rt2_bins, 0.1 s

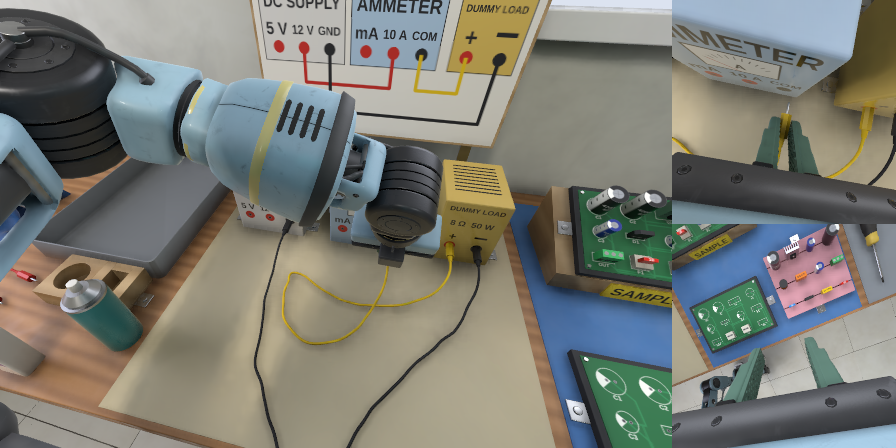R 303 -510 1065, 25 -4 -97, -15 -99 0, 49. L 558 13 853, 42 1 -91, 2 -100 0, 12. Base. Head 14 44. Camera 219 20 1232, 70 17 -69, 24 -97 0

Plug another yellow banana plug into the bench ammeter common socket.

0 128 128 128 128 128 128 141 130 131 127 128 128 128 255 128 128 128 128 128
